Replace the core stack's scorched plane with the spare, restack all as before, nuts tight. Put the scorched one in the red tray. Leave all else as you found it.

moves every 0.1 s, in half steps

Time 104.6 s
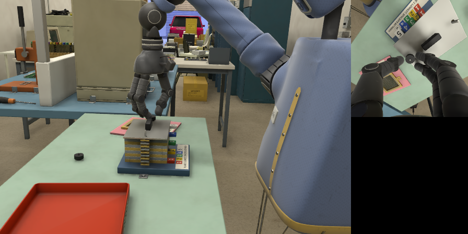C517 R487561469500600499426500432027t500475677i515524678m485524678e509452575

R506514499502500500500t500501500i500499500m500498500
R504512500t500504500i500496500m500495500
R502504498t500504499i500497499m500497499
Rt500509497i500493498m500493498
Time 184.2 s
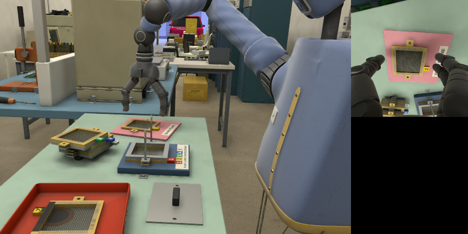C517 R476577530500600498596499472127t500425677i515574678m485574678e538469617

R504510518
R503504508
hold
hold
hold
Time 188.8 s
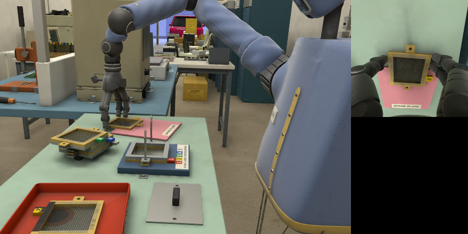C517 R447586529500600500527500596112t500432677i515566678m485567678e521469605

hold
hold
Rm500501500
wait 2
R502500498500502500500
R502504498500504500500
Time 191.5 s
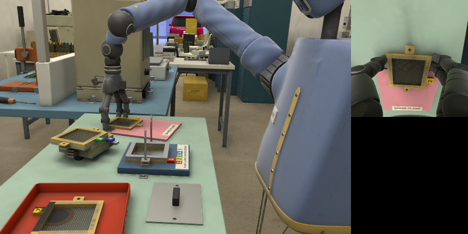C517 R447588529500600500529500596107t500434677i515563678m485563678e520470605

R504474496500506500500t500528499i500479500m500478500
R507454491500516500500t500527499
R512436479500526500500e513474491
R523424460502534500500e512466481
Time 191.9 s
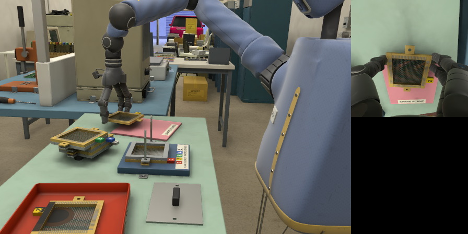C517 R448580528500600500539500592107t500434677i515563678m485563678e522467604

R535418439502542500500e510462475
R542416428500546500500e508462473
R544422424500546500500e505460469
R547434418500546500500e512444455
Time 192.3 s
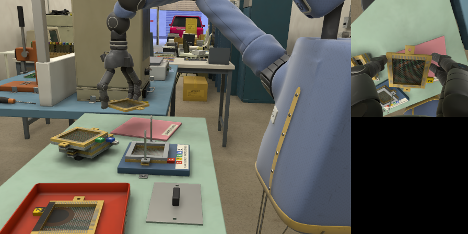C517 R456564514499600501566500575107t500434677i515563678m485563678e525458598

R551450411500546498500e510444449
R556466403498546498500e498460452
R558482401498548498500e482480457
R558492399498548498500e472488456
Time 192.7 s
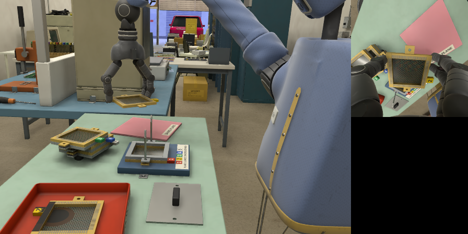C517 R467557495499600501587500549107t500434677i515563678m485563678e525448587

R559496397498546500500e468490453
R561496394498546500500e465490447
R561496396498546498500e467490445
R556496403498542498500
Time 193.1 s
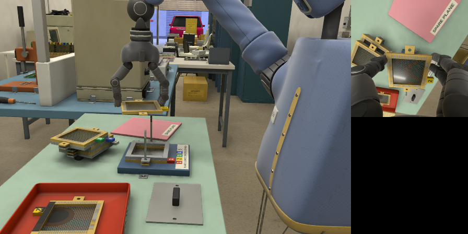C517 R479556474499600501599501517107t500434677i515563678m485563678e518444574

R547500418498536498500
R533508441498526498500
R521514464498516498500
R511518483
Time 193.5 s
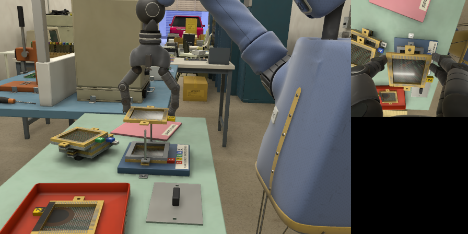C517 R486558462500600501600500496107t500434677i515563678m485563678e513443565

R505514492
R504508496498500500500
hold
hold
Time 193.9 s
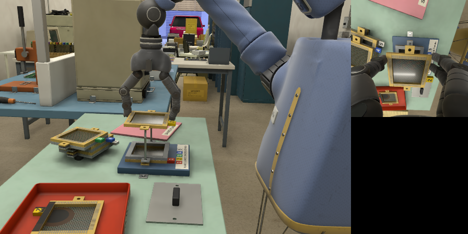C517 R487560461500600500600500495107t500434677i515563678m485563678e511445565

R502498498
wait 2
R502504498500498500500
R502512498500496500500e496504500
R500514500
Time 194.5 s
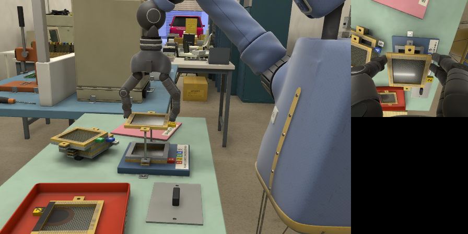C517 R487562461500600500600500497107t500434677i515563678m485563678e511445565

R500510498
R502504498
hold
hold
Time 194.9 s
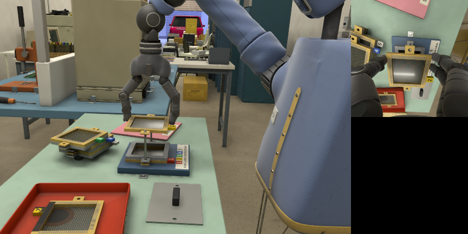C517 R487563461500600500600500497107t500434677i515563678m485563678e510446565

R502510498
R502524498
R502534498
R502536498
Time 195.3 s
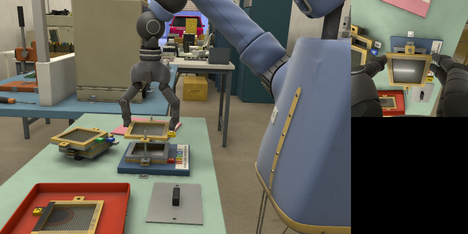C517 R487569461500600500600500497107t500434677i515563678m485563678e507448565

R502538498
R502540500t500529498i500477499m500477499e480520498
R502538500e482518498
R502536498e482520498
